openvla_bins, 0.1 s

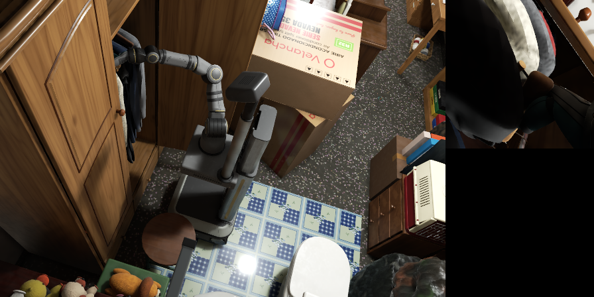R -528 -404 1522, -91 -40 1, -35 78 -51, 8, tips 14 28 104, 18 49 105, 3 49 105. Camera 2543, 16 -52 -84

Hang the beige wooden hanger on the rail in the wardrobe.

128 128 128 128 128 128 0 128 128 128 128 128 128 128 128 128
